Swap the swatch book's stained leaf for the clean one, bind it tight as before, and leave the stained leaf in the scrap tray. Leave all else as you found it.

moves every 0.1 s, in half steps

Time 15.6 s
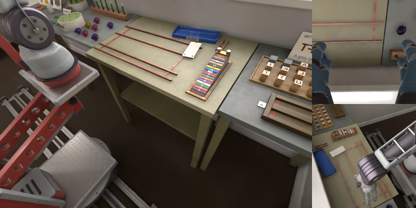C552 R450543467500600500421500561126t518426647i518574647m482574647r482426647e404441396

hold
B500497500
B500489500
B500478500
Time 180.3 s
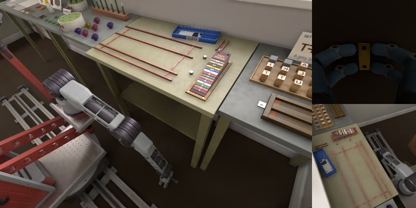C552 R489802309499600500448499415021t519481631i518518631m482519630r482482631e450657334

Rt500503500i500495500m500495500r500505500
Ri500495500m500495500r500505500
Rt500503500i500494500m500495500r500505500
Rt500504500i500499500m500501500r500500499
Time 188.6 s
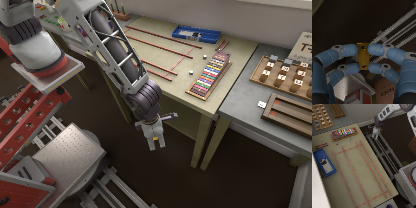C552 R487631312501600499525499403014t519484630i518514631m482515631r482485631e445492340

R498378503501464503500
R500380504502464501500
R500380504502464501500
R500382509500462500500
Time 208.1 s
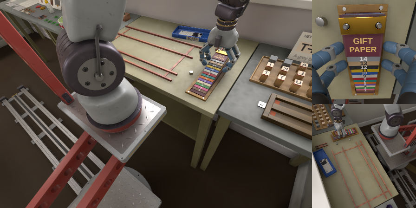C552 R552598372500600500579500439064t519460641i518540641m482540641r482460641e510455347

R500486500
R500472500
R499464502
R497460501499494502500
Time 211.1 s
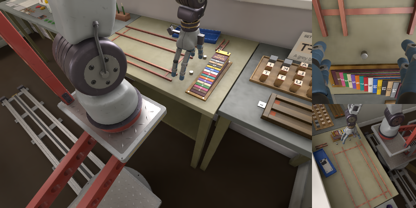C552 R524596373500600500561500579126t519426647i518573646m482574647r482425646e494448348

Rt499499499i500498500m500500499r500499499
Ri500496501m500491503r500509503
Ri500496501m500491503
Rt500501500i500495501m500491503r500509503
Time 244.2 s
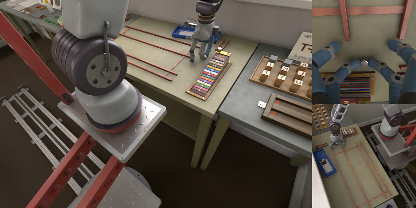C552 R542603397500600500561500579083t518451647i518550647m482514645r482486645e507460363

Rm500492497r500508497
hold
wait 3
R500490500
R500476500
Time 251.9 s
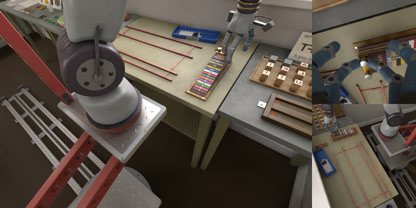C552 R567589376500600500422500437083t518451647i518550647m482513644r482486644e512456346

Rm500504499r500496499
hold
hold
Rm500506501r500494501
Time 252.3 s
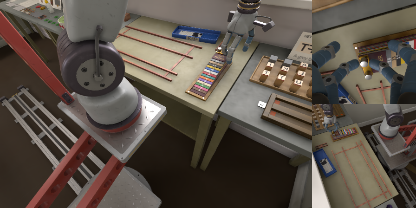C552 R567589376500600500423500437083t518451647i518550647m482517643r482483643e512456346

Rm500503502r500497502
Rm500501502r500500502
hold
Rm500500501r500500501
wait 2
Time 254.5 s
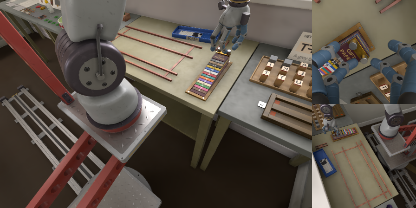C552 R562587384501600500588499547083t518451647i518550647m482520646r482480647e508455349

R485500489498386499500
R489500487499386502500
R492500486499386502500
R495500484500386500500
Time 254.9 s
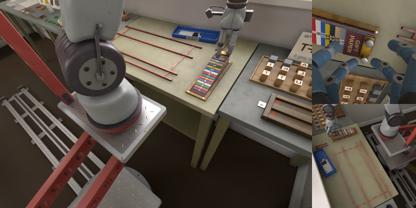C552 R560587381500600500536500593083t518451647i518550647m482520646r482480647e507454348

R498500483498386499500
R503500483498386499500
R504500484498386499500
R509498484500388500500
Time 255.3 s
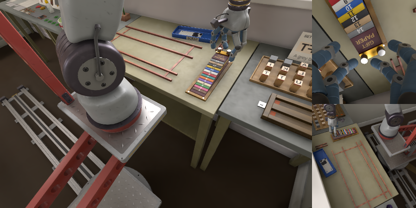C552 R561587377501600500448500585083t518451647i518550647m482520646r482480647e507453346

R511500488500386500500
R513500489498386499500
R516502493498386499500
R516504495498388499500
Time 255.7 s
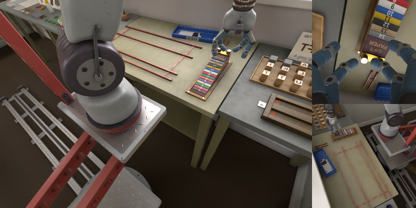C552 R564587375500600500402500521083t518451647i518550647m482520646r482480647e508454345

R515510497498398499500
R512510500500414500500
R508508502500448500500
hold
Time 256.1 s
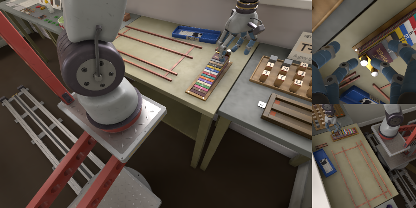C552 R566588375500600500404500471083t518451647i518550647m482520646r482480647e511455346

hold
R501500498500500500500
hold
R500500500
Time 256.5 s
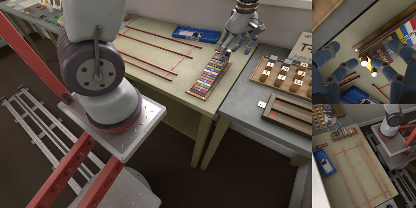C552 R566588375500600500404500471083t518451647i518550647m482520646r482480647e511455346

hold
hold
hold
R499500502
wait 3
R501500498
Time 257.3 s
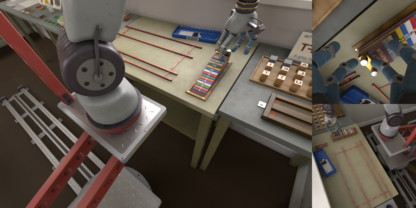C552 R566588376500600500404500471083t518451647i518550647m482520646r482480647e511455346

R502500497
hold
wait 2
Rm500493499r500508498
Rm500492497r500508497
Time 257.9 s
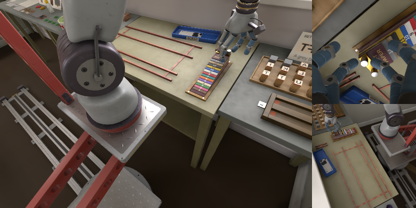C552 R566588375500600500404500471083t518451647i518550647m482518646r482482646e511455346

Rm500492497r500508497
Rm500492497r500508497
Rm500492497r500508497
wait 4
R494500499500534500500
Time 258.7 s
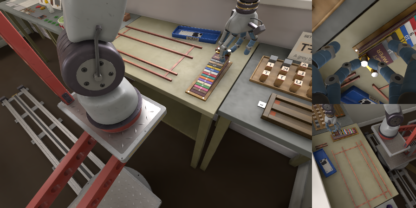C552 R566589375500600500404500471083t518451647i518550647m482514644r482487645e511455346

R489500499500570500500
R486498501500594500500
R485500503502606501500
R483500506502612501500
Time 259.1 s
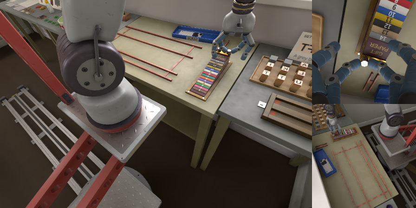C552 R563589375500600500408500540083t518451647i518550647m482514644r482487645e509454346

R485500510502614501500
R488500514500614500500
R489500515500614500500
R494500515502614501500
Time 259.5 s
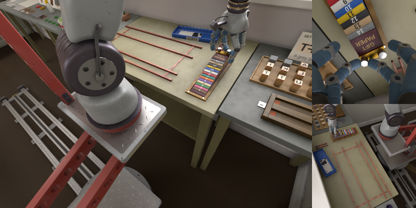C552 R560589378501600500466500594083t518451647i518550647m482514644r482487645e508454347

R497500517502614501500
R502500517502614501500
R504500518500614500500
R507500516500614500500
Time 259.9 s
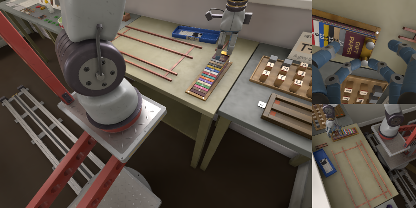C552 R560589382500600500545500589083t518451647i518550647m482514644r482487645e508455349

R510500515502614501500
R515500511503614499500
R516500509500614500500
R516500504500612500500
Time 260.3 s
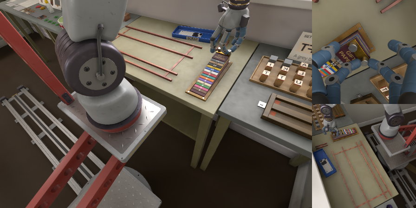C552 R563589384500600500596500528083t518451647i518550647m482514644r482487645e510456350

R517500503502612501500
R517500498503614499500
R516500495500614500500
R515500490500614500500
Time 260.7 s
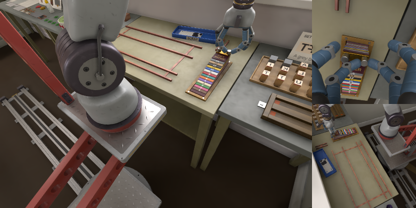C552 R567589384500600500586500450083t518451647i518550647m482514644r482487645e512457350

R513500489500614500500
R511500485500614500500
R509502484500614500500
R505500482501614498500
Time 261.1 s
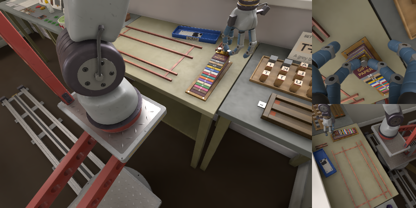C552 R569589381500600500532500405083t518451647i518550647m482514644r482487645e513457349

R501500482500612500500
R497500485502612501500
R494500485500612500500
R492500486500602500500
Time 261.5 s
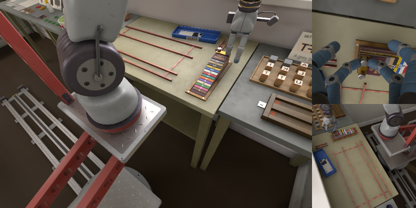C552 R568589377500600500446500416083t518451647i518550647m482514644r482487645e513457347

R493500489500586500500
R494500494500552500500
R498500499500520500500
R500500500
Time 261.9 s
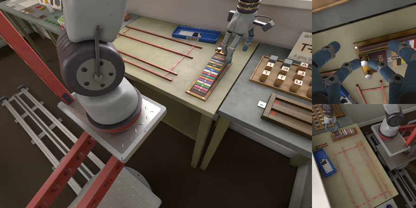C552 R567589376500600500422500437083t518451647i518550647m482514644r482487645e512456347

hold
Rm500504499r500496499
hold
hold
Rm500505501r500494501
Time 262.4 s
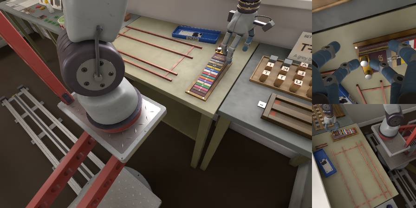C552 R567589376500600500422500437083t518451647i518550647m482517643r482484644e512456347

Rm500503502r500496502
Rm500500502r500499502
Rm500499501r500500501
Rm500500501r500500501
Rr500500501
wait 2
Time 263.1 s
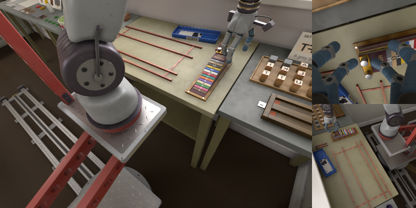C552 R567589376500600500422500437083t518451647i518550647m482520646r482480647e512456347

R502496504500470500500
R507490508500438500500
R507488511500412500500
R507492513498400499500
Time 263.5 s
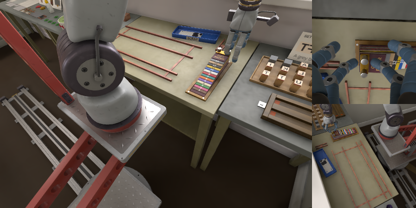C552 R568587377500600500451500413083t518451647i518550647m482520646r482480647e512456347

R503496515498394499500
R502498517500394500500
R500500516500394500500
R496500516500394500500
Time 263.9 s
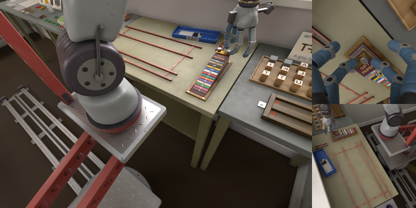C552 R569587381500600500524500403083t518451647i518550647m482520646r482480647e512456348

R491500516500394500500
R489500512500394500500
R487500511500394500500
R486500508500394500500
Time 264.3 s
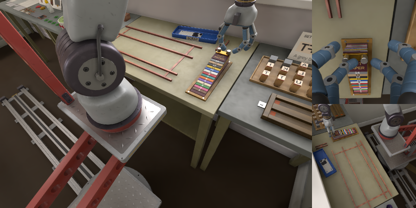C552 R567587383500600500585500447083t518451647i518550647m482520646r482480647e511456350

R485500506498394499500
R485500503498394499500
R484500500500394500500
R484500496500394500500
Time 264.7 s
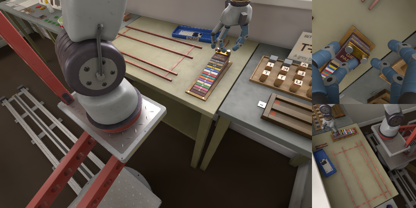C552 R563587384500600500598500520083t518451647i518550647m482520646r482480647e509455350

R485502494500392500500
R486506492500394500500
R490510490500406500500
R493508489498422499500
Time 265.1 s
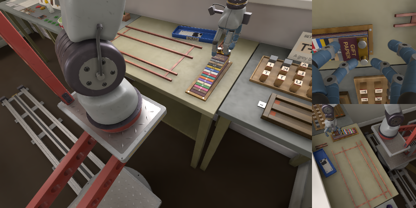C552 R561588383500600500560499580083t518451647i518550647m482520646r482480647e508455349

R497506494498452499500
hold
hold
hold
Rm500496501r500504501
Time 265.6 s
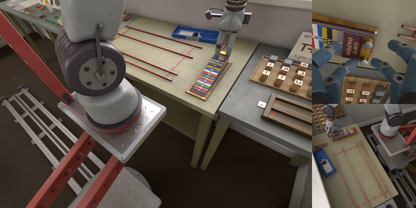C552 R560588382501600500541500591083t518451647i518550647m482520646r482480647e508455349

Rm500492497r500508497
Rm500492497r500509497
Rm500492497r500508497
Rm500492497r500508497
Rr500508497
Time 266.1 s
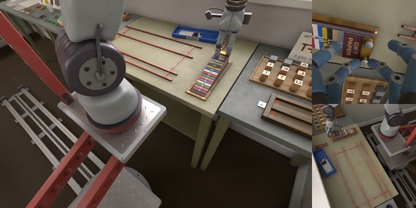C552 R560589382501600500542500591083t518451647i518550647m482513644r482486645e508455349

hold
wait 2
R502500504500534500500
R507500508502570501500
R510500510502596501500
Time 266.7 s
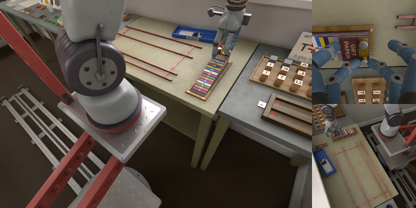C552 R561589383500600500562500579083t518451647i518550647m482513644r482486645e508455349

R513500510500608500500
R516500509500614500500
R518500505502614501500
R518500501502614501500
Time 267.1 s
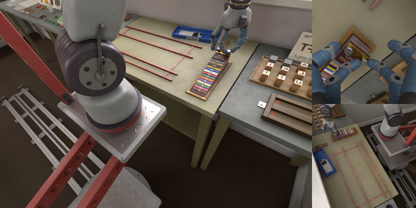C552 R564589384500600500599500512083t518451647i518550647m482513644r482486645e510456350

R517500498500616500500
R515500494500616500500
R515500490500616500500
R512500486500616500500
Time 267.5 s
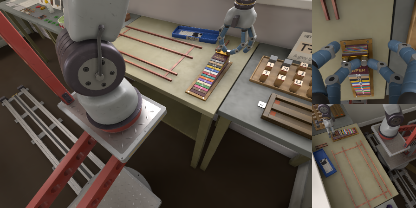C552 R568589383500600500568500427083t518451647i518550647m482513644r482486645e512457350

R510500487500614500500
R506500485501614498500
R503500483501616498500
R499500481500616500500
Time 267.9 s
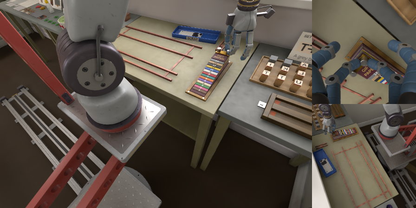C552 R569589379501600500493500400083t518451647i518550647m482513644r482486645e513457348

R496500482502612501500
R494500485500602500500
R493500489500588500500
R494500494500554500500
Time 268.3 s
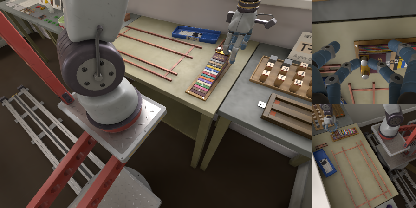C552 R567589377500600500432500427083t518451647i518550647m482513644r482486645e512456347

hold
hold
hold
Rt500498500i500501500m500496499r500504499
Rt500492501i500507501m500512505r500489504
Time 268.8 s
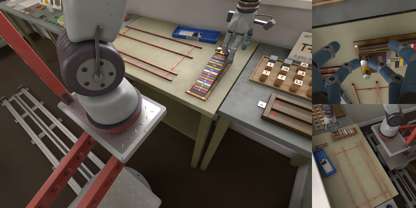C552 R567589377500600500429500429083t518451647i518550647m482513644r482486645e512456347

Rt500486502i500516501m500536507r500464506
Rt500482501i500521500m500550503r500447502
Rt500485499i500517499m500547497r500453497
Rt500489498
